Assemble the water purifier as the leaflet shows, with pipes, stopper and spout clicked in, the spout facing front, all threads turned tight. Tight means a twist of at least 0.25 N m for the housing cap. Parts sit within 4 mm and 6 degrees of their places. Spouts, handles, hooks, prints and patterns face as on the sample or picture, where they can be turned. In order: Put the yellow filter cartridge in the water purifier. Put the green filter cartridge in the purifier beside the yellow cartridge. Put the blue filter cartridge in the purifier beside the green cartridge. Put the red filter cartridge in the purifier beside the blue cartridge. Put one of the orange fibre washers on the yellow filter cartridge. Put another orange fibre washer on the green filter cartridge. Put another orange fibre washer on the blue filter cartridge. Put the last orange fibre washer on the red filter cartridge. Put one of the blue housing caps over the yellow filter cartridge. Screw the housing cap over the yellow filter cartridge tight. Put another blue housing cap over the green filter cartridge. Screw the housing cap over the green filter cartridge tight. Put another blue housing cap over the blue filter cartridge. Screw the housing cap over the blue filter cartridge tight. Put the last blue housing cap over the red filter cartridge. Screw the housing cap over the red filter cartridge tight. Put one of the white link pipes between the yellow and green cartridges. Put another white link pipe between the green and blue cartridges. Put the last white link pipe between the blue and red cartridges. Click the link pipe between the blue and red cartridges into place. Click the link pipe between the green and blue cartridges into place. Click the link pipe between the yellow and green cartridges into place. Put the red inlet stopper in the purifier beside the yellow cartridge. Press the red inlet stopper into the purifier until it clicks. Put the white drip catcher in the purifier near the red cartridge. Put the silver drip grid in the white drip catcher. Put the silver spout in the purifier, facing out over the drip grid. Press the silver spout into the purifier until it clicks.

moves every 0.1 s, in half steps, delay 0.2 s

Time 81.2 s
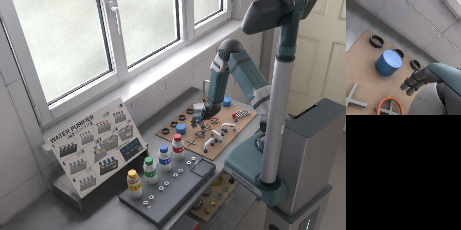C535 R523779611500600500450500587071t515504624i521590626m504590626e555643564

R500502500
R500508500
R500516500
R500524500
R500528500
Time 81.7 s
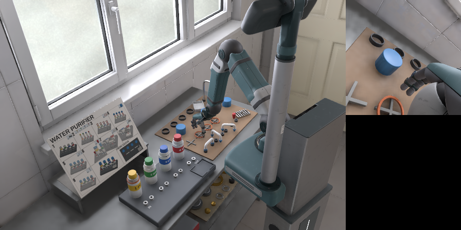C535 R523780611500600500450500587071t515504624i521590626m504590626e555643564

R500522500
R500514500
hold
hold
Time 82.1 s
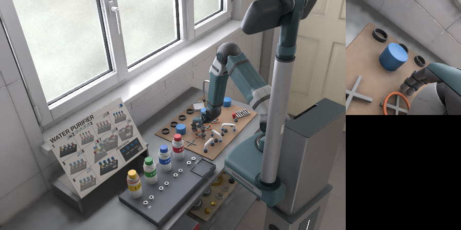C535 R523785611500600500450500587071t515504624i521590626m504590626e554648567

R500500500
hold
Rt500505500i500497500m500495500
hold
Rt500505500i500497500m500495500
Rt500504500i500496500m500495500
Rt500504500m500495500
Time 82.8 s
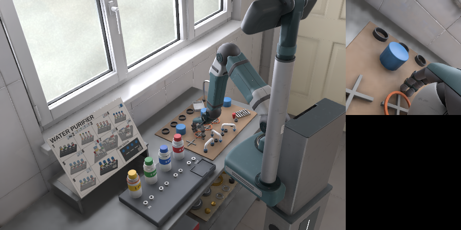C535 R523786611500600500450500587065t515507624i521588626m504586626e553649567

Rt500504500i500496500m500494500
Rt500504500i500496500m500494500
Rt500499500i500496500m500499500
Rt500503500i500499500m500499499
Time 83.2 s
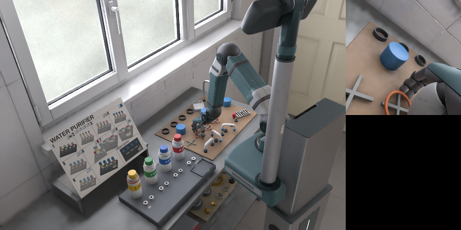C535 R523786611500600500450500587056t515512624i521584626m504580626e553649567

Rt500508500i500497500m500498499
Rt501512499i500495500m500496499
R500496500t500510499
R499488498t500509499i500493499m501492499
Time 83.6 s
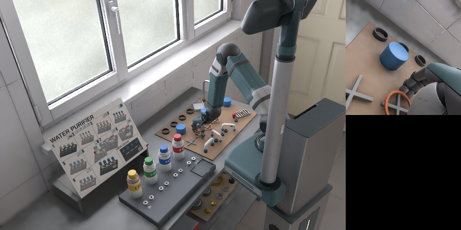C535 R523786612500600500450500587053t515513625i521583626m504580626e553649567

R497476495500498500500
R492462488i500495499
R483448475503494501500t500510499i500497500
R475440461503490501500
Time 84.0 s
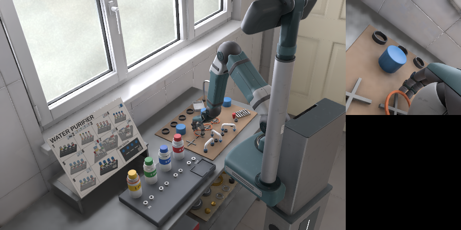C535 R523782611500600500449500586051t515514624i521580625m504579626e554646566

R461434446504486503500
R452432437504482503500
R448432429504480503500
R447434428504480505500
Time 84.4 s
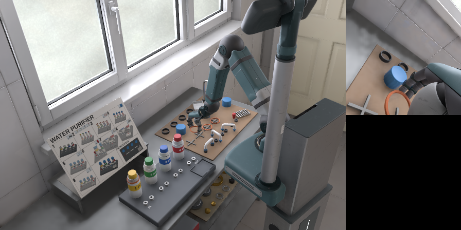C535 R516768601498600503442497581051t515514624i521580625m504579626e554635556

R447434428504480505500
R447436426503480505500
R445442422502478504500
R442450421503476505500
